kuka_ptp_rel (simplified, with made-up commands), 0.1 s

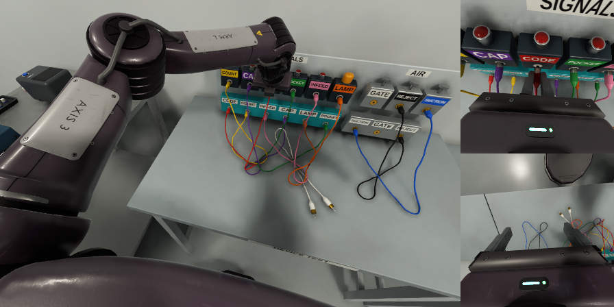R joints 12 146 6 111 -84 58 111, 344 -385 381, 0 0 -100, 0 100 0, 110. L joints 105 4 -113 57 -56 -8 -36, 745 21 183, 63 -1 -77, -2 -100 0, 13. Torso joints 740. Base. Head 14 52. Camera 129 16 583, 60 15 -79, 24 -97 0

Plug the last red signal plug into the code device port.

R: PTP_REL {A1 -0.33, A2 0.02, A3 0.06, A4 -0.20, A5 0.12, A6 -0.03, A7 0.04}
L: PTP_REL {A1 -0.55, A2 -0.98, A3 -0.33, A4 -2.45, A5 0.43, A6 0.91, A7 -1.02}
L: GRIP(0.0)
